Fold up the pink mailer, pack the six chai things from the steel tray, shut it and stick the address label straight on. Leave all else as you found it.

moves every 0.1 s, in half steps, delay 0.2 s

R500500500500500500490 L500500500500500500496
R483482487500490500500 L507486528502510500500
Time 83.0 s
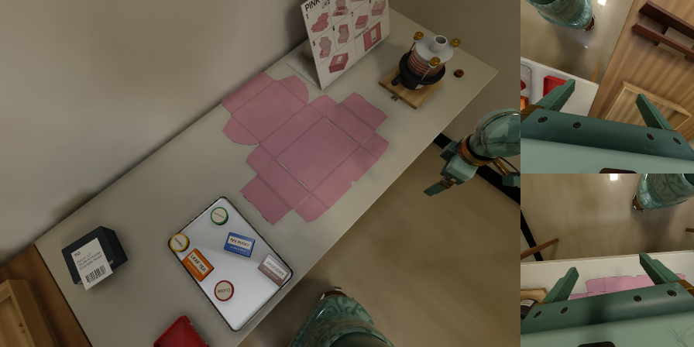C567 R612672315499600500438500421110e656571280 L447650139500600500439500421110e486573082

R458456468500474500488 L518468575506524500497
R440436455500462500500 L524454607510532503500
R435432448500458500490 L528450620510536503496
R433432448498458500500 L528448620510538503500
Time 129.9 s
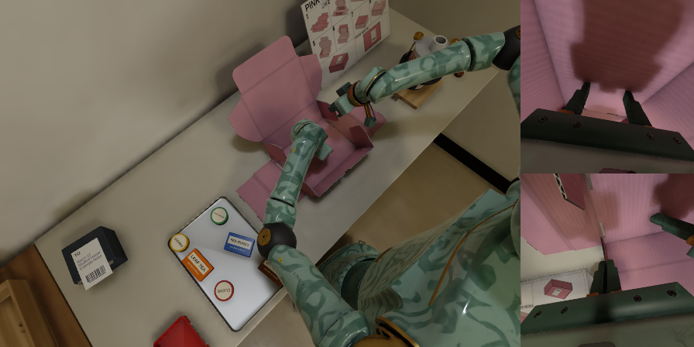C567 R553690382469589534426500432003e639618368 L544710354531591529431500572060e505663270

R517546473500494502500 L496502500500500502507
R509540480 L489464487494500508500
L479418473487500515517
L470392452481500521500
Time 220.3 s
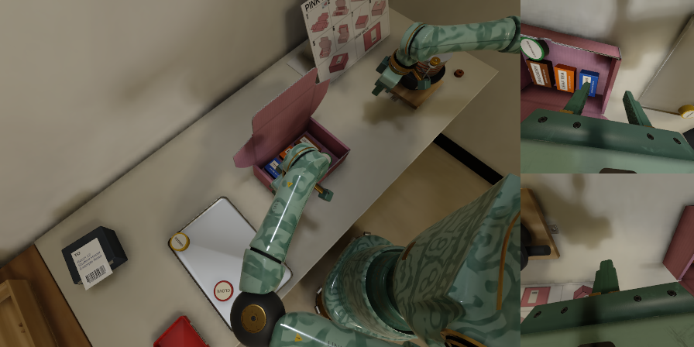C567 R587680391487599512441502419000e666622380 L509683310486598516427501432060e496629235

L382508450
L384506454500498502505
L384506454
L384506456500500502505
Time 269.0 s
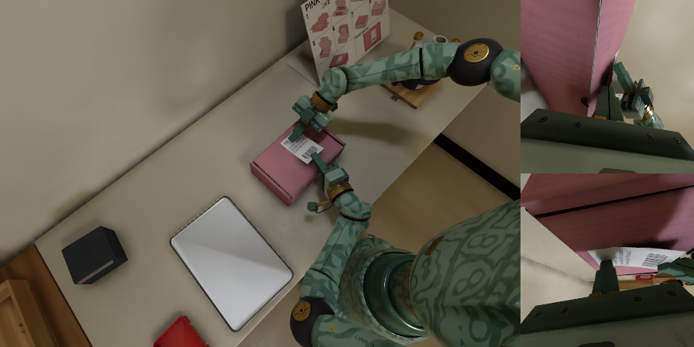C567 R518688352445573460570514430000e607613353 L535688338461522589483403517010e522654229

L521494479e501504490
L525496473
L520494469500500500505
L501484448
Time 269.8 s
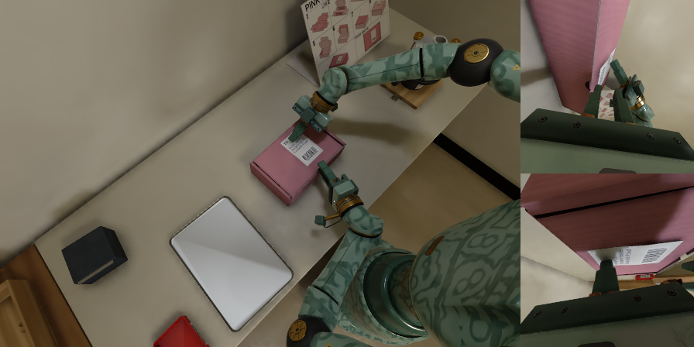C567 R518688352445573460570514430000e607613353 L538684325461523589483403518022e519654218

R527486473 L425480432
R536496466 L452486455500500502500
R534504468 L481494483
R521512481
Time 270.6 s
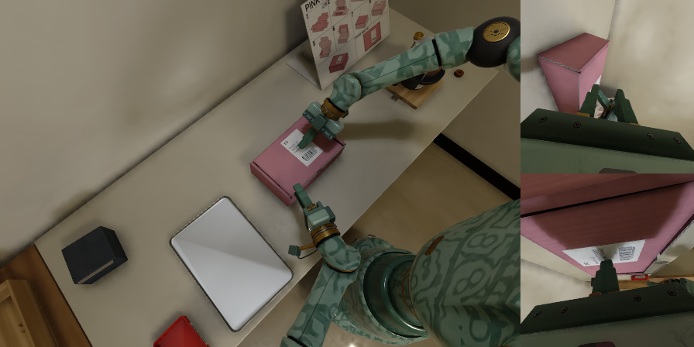C567 R525688346445573460570514430000e614606360 L520678307461523589483403517030e508643199

R502484496
R515480487
R527486473
R534496468
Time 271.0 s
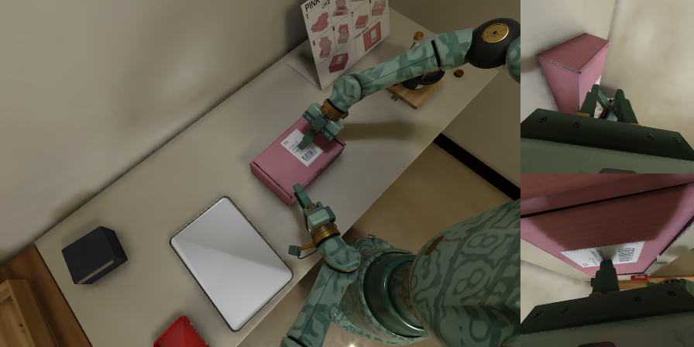C567 R525687345445573460570514430000e614606360 L520678307460523589483403517030e508643199

R532506470
R519512479
R508514492
R502514498
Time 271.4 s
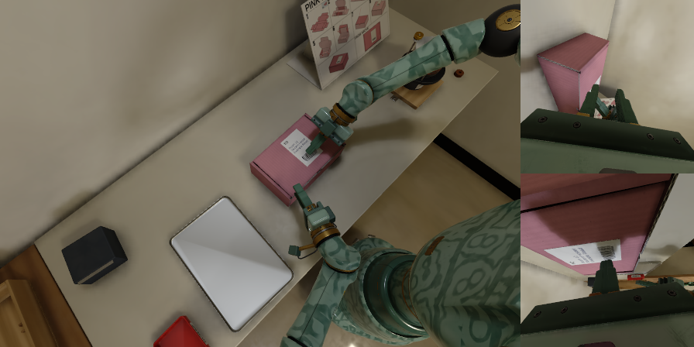C567 R531687339445573460570514430000e618602363 L520678307460523589483403517030e508643199

R500512500
hold
R502506500
hold
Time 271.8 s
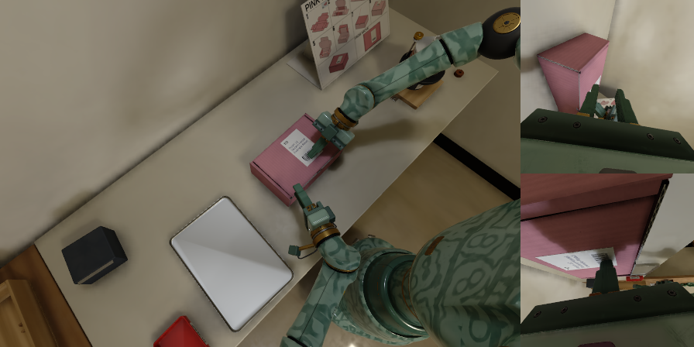C567 R532689338445573460570514430000e619604363 L520678307460523589483403517030e508643199

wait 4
L502500502
hold
hold
hold
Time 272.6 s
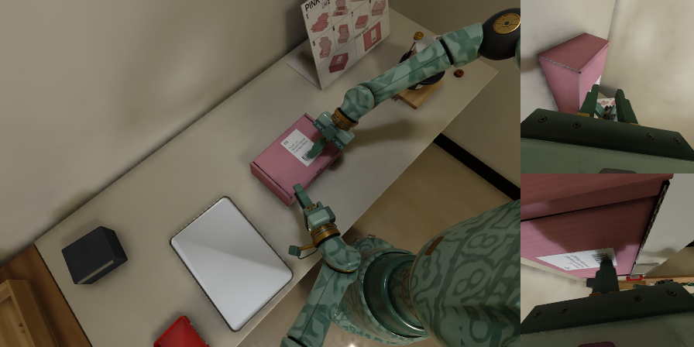C567 R532689338445573460570514430000e619604363 L520678307460522589483403517030e508643199

R500486500 L487488481500500500513
R504464502500498498520 L472476462500500500526
R519436515 L464470452e479454451
R540426530500500500518 L468472454500500500514
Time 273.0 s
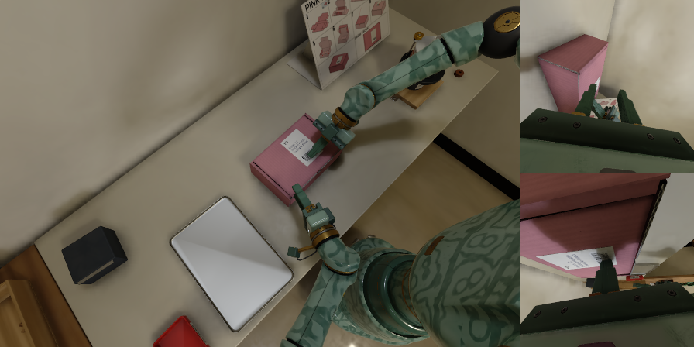C567 R532687338445573460570514430003e619603363 L518677305460523589483403517053e507642198

R561434549 L470472456
R579450560500500500517 L470472460
R585458565 L479482475
R587458567500498500517e599480519 L493494490
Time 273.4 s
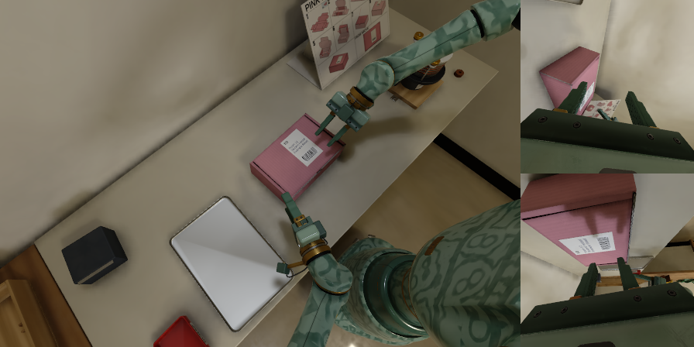C567 R542674346445573460570514430051e628592367 L511671296460523589483403517070e504633188

R587460567e601498515
R581464562e600508509 L502500500
R552478539e564508503
Re522506501
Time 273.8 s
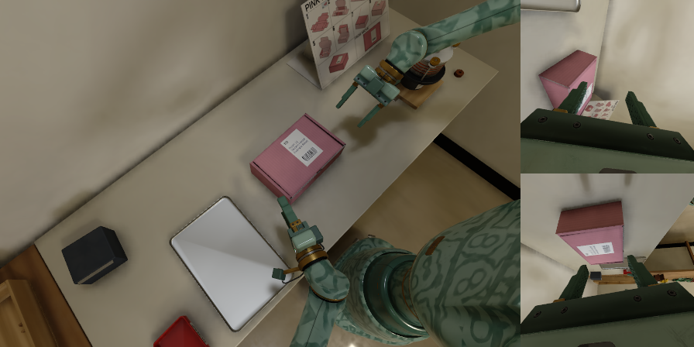C567 R559666360445573460570515430070e648587371 L510670293460523589483403517070e503629184

hold
hold
hold
hold
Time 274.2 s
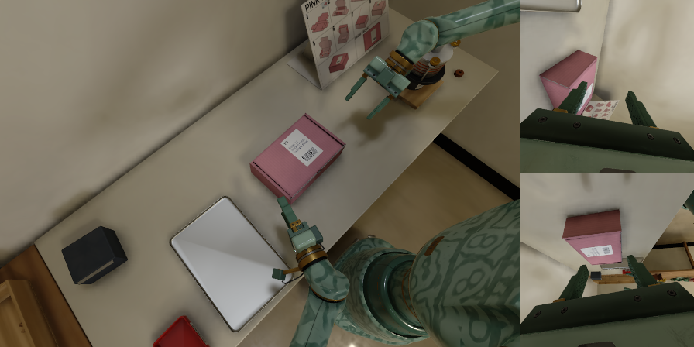C567 R563664363446573460571514431070e656589372 L509670293460523589483403517070e503630184

hold
hold
hold
hold
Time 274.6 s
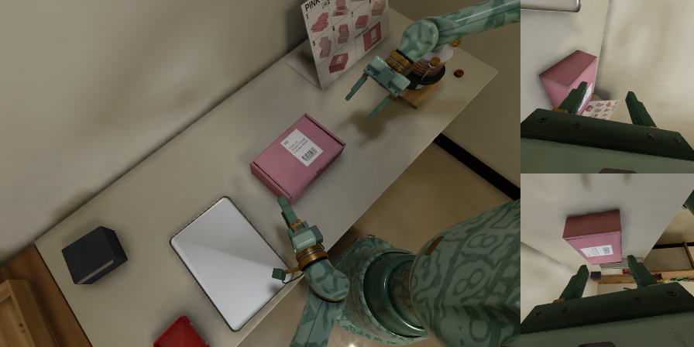C567 R564664363446573460571514431070e656589372 L509670293460523589483403517070e503629184

hold
hold
hold
hold
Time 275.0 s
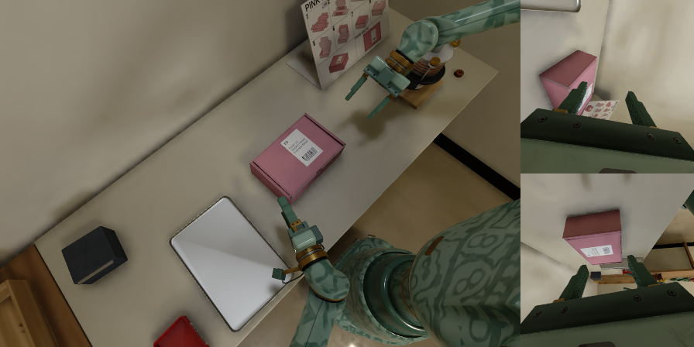C567 R564664363446573460571514431070e656589372 L509670293460523589483403517070e503630184

done
